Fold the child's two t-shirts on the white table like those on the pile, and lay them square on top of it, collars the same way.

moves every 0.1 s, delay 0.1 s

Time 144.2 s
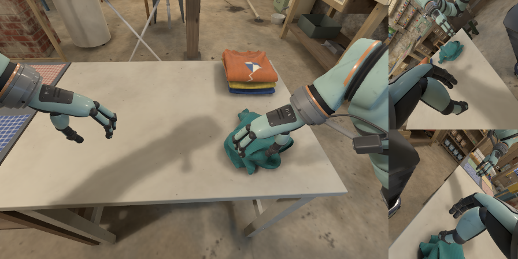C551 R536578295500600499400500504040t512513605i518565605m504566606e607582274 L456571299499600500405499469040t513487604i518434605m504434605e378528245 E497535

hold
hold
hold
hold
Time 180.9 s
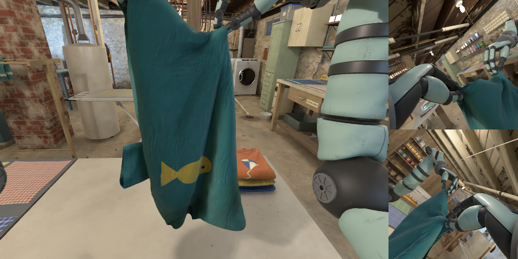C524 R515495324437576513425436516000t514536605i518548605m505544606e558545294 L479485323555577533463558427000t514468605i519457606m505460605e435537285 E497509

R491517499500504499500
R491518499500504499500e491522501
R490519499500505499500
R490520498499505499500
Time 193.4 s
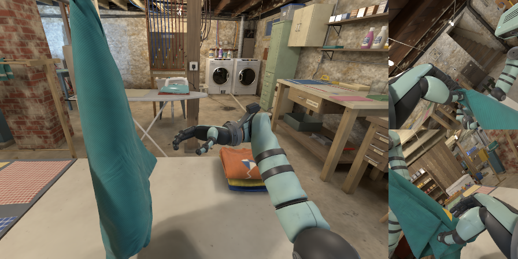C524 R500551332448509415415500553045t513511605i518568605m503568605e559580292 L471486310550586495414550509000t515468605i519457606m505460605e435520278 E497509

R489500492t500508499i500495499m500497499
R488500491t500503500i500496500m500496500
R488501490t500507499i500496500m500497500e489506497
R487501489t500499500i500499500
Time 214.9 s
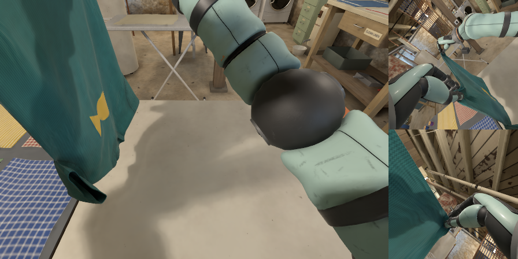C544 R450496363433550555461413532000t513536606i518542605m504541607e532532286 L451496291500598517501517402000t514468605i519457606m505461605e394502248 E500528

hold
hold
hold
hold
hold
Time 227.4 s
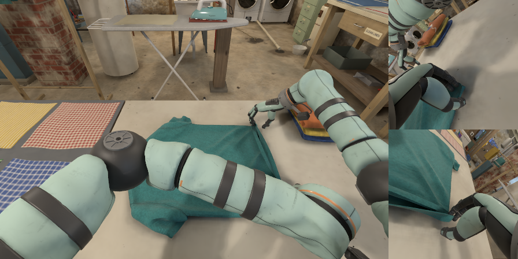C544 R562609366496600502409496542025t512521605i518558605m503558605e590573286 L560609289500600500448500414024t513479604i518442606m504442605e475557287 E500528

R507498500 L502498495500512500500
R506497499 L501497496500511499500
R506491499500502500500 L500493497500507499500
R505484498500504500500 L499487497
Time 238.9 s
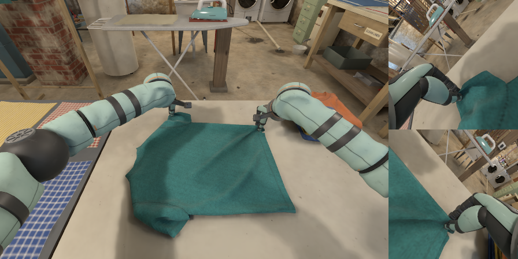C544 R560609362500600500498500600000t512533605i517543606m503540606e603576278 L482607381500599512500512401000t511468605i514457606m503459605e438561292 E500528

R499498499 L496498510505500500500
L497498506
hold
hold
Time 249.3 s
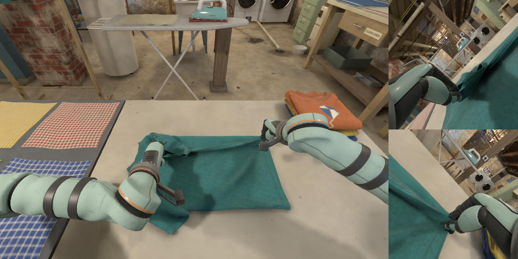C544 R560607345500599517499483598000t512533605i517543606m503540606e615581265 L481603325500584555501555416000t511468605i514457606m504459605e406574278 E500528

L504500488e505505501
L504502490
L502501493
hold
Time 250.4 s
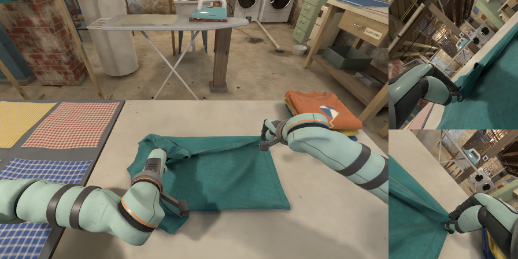C544 R560607345500599517499483599000t512533605i517543606m503540606e615581265 L483604321500584555501555416000t511468605i514457606m504459605e408577278 E500528

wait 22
R500497500 L499493506499500500500
R500496501 L498487513498500500500
R500495502 L498484516497500500500
R500495502499500500500 L498483518497500500500e500480506
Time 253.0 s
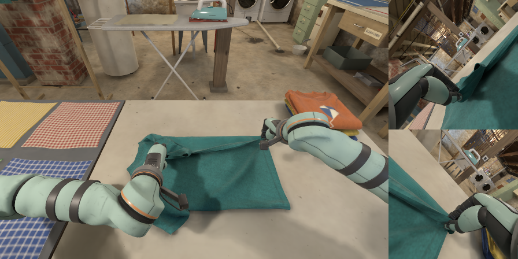C544 R560606345500599517499483598000t512533605i517543606m503540606e615580266 L482601325500585553501553415000t511468605i514457606m504459605e407572280 E500528

R500495503 L498483521497500500500e500478506
R499495504499500500500 L498484522496500500500e501480505
R499495504499500500500 L498484523495500500500e502482505
R500495504499500500500 L498484525495500500500e503483505
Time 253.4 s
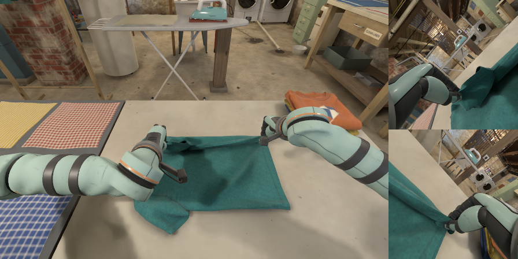C544 R559605347500599516499484599000t512533605i517543606m503540606e614579267 L481595334499588547501547412000t511468605i514457606m504459605e407564282 E500528

R500495505498500500500 L498484526495500500500e504484505
R499494506 L498486526495500500500e506486505
R499496506499500500500 L499490526494500500500
R500497506498500500500 L499494526494500500500
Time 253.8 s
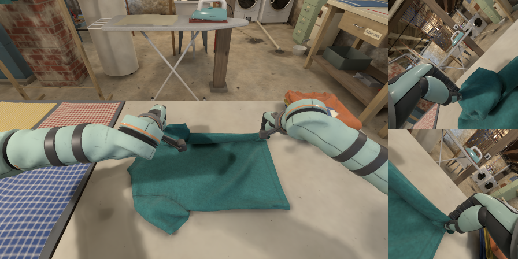C544 R559604350500599513499487599000t512533605i517543606m503540606e612578270 L481590346499592539501540408000t511468605i514457606m504459605e410557284 E500528

R500498507498500500500 L499497525495500499500
R500498506498500500500 L499499523495500499500
R500498505 L499502521495500500500
R500499505499500500500 L500502518495500500500
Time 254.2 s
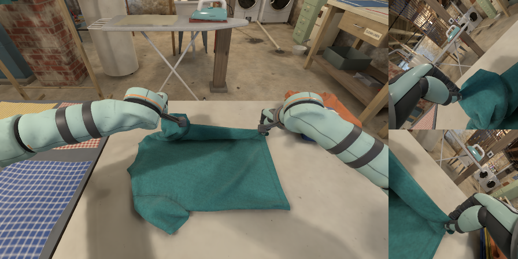C544 R560604353500600510499490600000t512533605i517543606m503540606e610577272 L480590357500595531501531405000t511468605i514457606m504459605e414556287 E500529

R500499503 L500500510
hold
L499498499
hold
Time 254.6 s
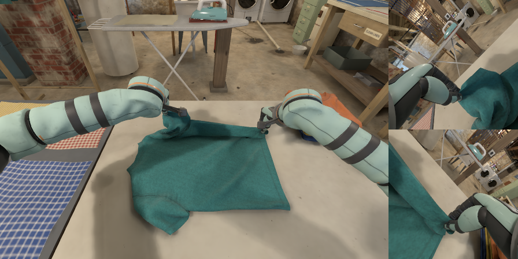C544 R560604355500600509499491600000t512533605i517543606m503540606e609577272 L481590361500596527501527404000t511468605i514457606m504459605e416556287 E500528

hold
hold
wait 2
R499498496 L500498491502500500500
R499498494501500500500 L500497484504500500500
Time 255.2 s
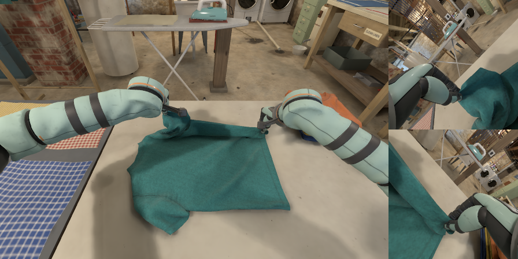C544 R560604354500600509499491600000t512533605i517543606m503540606e609577272 L480590361500596528501528404000t511468605i514457606m504459605e415556287 E500529

R499498492502500500500 L500497480505500500500e491501496
R500498492502500500500 L499498479506500500500e491501496
R500498492502500500500 L499499478506500500500
R499499492502500500500 L499500477505500500500
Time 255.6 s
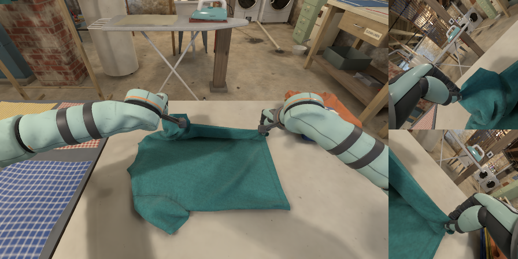C544 R560604352500599512499488599000t512533605i517543606m503540606e612578270 L480590353500593536501536407000t511468605i514457606m504459605e411557285 E500529

R499499492502500500500 L500504477505500500500
R500500492502500500500 L500507477505500500500
R500501492 L499510477505500500500
R500501493501500500500 L499512478505500500500
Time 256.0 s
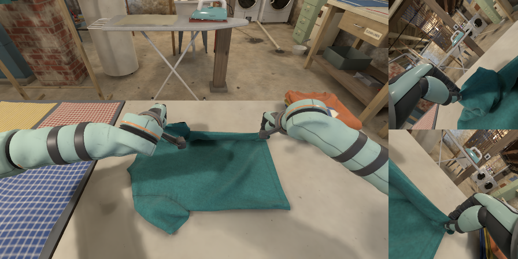C544 R560605348500599514499486599000t512533605i517543606m503540606e613579268 L481592343500590543501543410000t511468605i514457606m504459605e408562282 E500528

R500501494502500500500 L500512480505500500500e497512496
R499502494 L500512482505500500500
R500502494501500500500 L500513483504500500500
R500502494 L500514485503500500500
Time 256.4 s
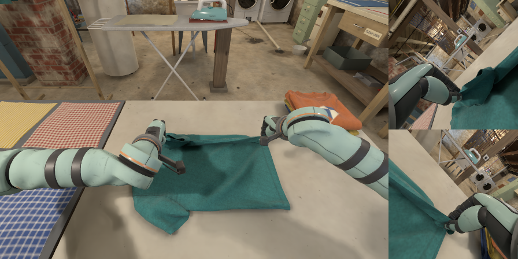C544 R560606346499599516499484599000t512533605i517543606m503540606e615580266 L480598335500586550501550414000t511468605i514457606m504459605e406568280 E500528

R500502495 L500513487504500501500
R500502496 L500512489503500501500
R499500498501500500500 L500507493502500500500
hold
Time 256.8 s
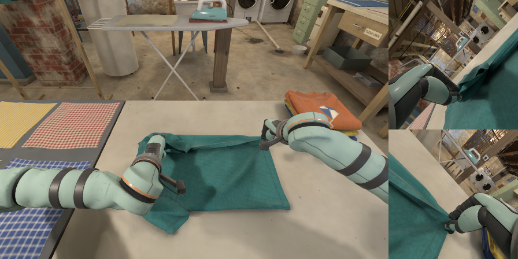C544 R560607345499599517499483599000t512533605i517543606m503540606e615581265 L481604330499584554500554416000t511468605i514457606m504459605e406573279 E500528

hold
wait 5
R500499498t502518493i500489495m501495496
R500499497t501506497i501499499m500504499
R500499496t501492499i501512501m500512499
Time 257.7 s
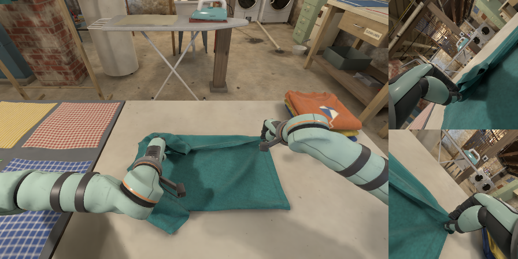C544 R560608345499598518499482598000t513534605i518543606m503541606e615581265 L481604330499584555501555416000t511468605i514457606m504459605e406573279 E500528

R500499496t500487499i499516500m500516499
R500499497t500485500i499514499m501515500
R500499497t500492500i499506499m500508500
R499499497
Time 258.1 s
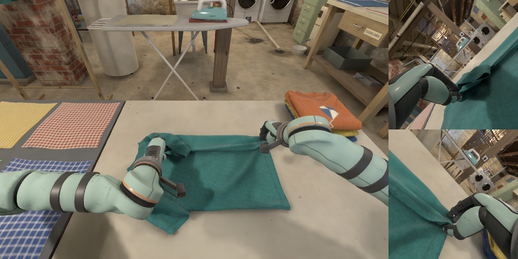C544 R560608344499598518499482598023t513522604i518558605m504557605e616581264 L481604330499584555501555416000t511468605i514457606m504459605e406573279 E500528

R499498497i500499500
R500498496
R500499496
hold
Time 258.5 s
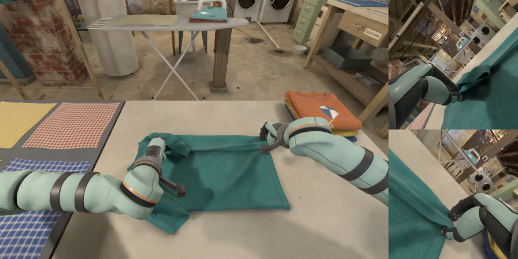C544 R560608342499598518499482598025t513520604i517558605m503558605e616581263 L481604330499584555501555416000t511468605i514457606m504459605e406573279 E500528

hold
hold
R499499495
R500500490
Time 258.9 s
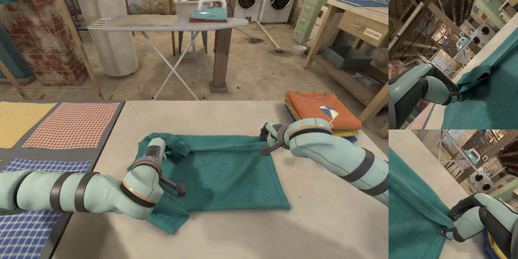C544 R560608341499598518499482598025t513520604i517557605m503558605e617581263 L481604330499584555501555416000t511468605i514457606m504459605e406573279 E500528

R500500487
R500499485
R500499484
R499498484
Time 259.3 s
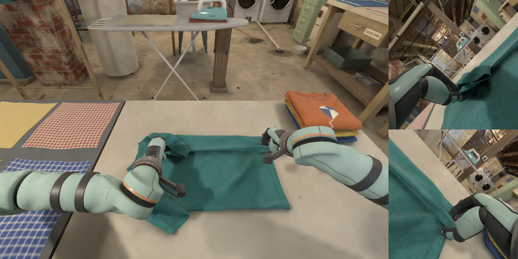C544 R560609336499598518499482598025t513520604i517557605m503558605e619582260 L481604330499584555501555416000t511468605i514457606m504459605e406574279 E500528

R499496488499500499500
R498494492
R497490495498500500500
R497485496
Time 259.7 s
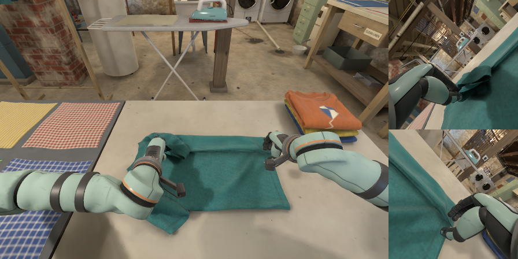C544 R559607332500599516499484599025t513520604i517557605m503558605e620580259 L481604330499584555501555416000t511468605i514457606m504459605e406573279 E500529

R497483497498500500500
R497484498
R498489498
hold
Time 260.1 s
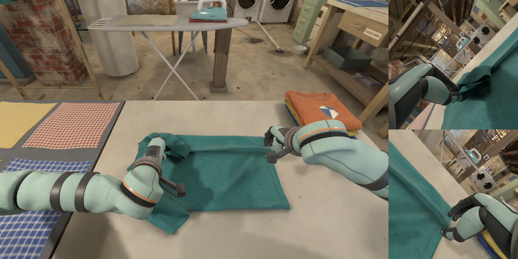C544 R558601331500599514499486599025t513520604i517557605m503558605e620577262 L481604330499584555501555416000t511468605i514457606m504459605e406574279 E500528

hold
hold
R494493502499496500500t500504500i500495500m500495500
R488487505499491500500
R485484507499489500500t500504500i500495500m500495500
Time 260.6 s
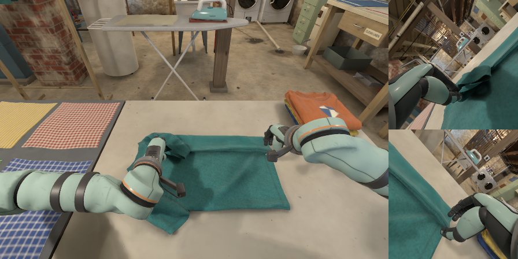C544 R556599332499599513495487599021t513522604i517555605m503556605e619576264 L481604330499584555501555416000t511468605i514457606m504459605e406574279 E500529

R484484507498489500500t500504500i500495500m500495500
R482484507498488500500i500495500m500495500
R481486508499487500500t500503500i500495500m500495500
R479489508499486499500t500504500i500495500m500495500
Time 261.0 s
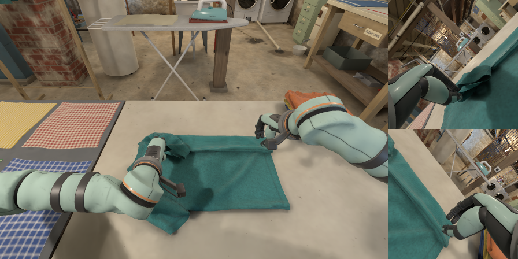C544 R549593335497599510477489597010t513526604i517549605m503550605e615573269 L481604330499584555501555416000t511468605i514457606m504459605e406573279 E500528

R478492508498486499500i500495500m500495500
R477494509499486500500t499504500i500495500m500495500
R475496509500485500500t499504500m500496500
R473497509500485500500t500504500
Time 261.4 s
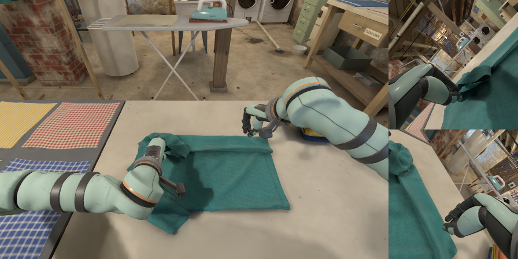C544 R539590339497600507456492590001t513531604i518544606m503544606e607573276 L481604330499584555501555416000t511468605i514457606m504459605e406574279 E500528

R473496509499485500500t500504500
R472497509499484500500t500504500
R471497509500484500500t500502499i500497499m500499499
R471497509500485500500t501507497i500493497m501497498
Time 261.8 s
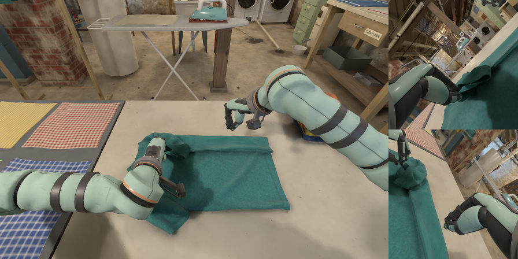C544 R527590344496600505436494577000t512534605i518543606m503542605e597573283 L481604330499584555501555416000t511468605i514457606m504459605e407574279 E500528

R471498508500485499500t501507497
R471498507500486499500t501503499i500497499m500499500
R471498507500486500500
R471500506500487499500i499497499
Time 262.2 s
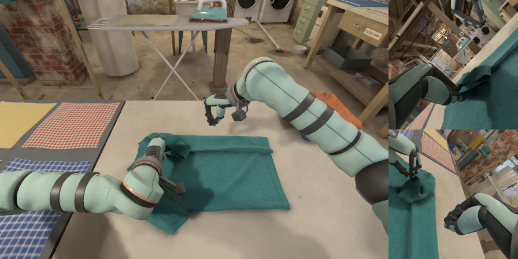C544 R514590348496600503420495560000t513535604i519542605m504541605e585571288 L481604330499584555501555416000t511468605i514457606m504459605e407574278 E500528

R472502506499487498500
R473504505499488498500
R473506504500489499500
R474507504500490499500
